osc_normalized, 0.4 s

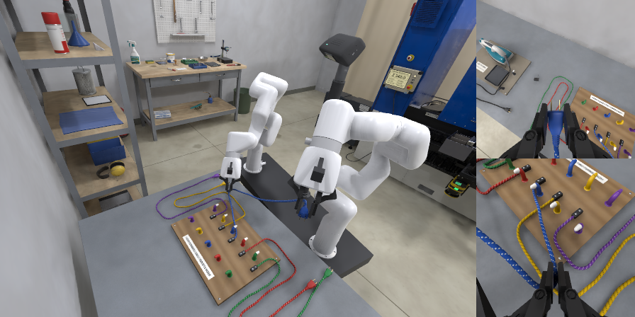R 363 -73 81, 33 53 -78, 85 -53 0, 6. L 395 420 437, 47 38 -79, 63 -78 0, 23. Camera 770 698 858, -41 -72 -56, -89 45 8

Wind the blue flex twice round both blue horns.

[0.225, 0.079, 0.276, -0.005, -0.008, -0.050, 1.00, 0.032, 0.132, 0.139, 0.028, -0.028, 0.084, 1.00]
